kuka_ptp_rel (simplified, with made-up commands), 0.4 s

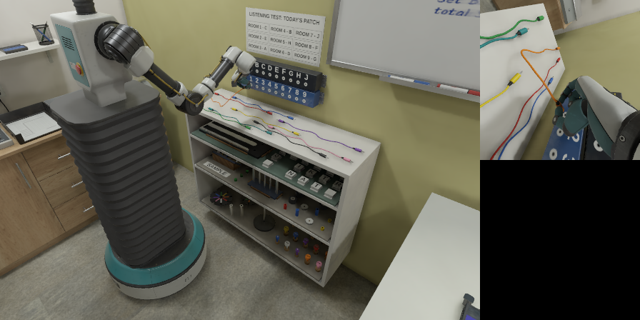R joints 32 6 89 41 -88 -95, 605 -171 962, 58 -3 -82, -2 100 -5, 2, tips 18 34 107, 19 56 109, 6 45 63, -10 43 55, -22 42 50. Torso joints 408. Base. Camera -459 -1155 1549, 58 57 -58, 68 -73 -3

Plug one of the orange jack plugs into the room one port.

PTP_REL {A1 3.72, A2 0.01, A3 -5.79, A4 0.82, A5 -1.14, A6 -1.84}
GRIP(0.0)
